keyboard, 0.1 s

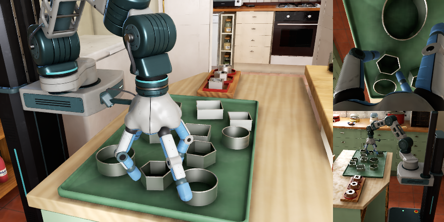R -31 337 531, 0 100 0, 90 0 43, 68, tips 0 -43 157, 124 0 138, 0 44 158, -124 0 138. Base. Camera 383, -1 38 93, 100 3 0

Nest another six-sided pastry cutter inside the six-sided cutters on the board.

-
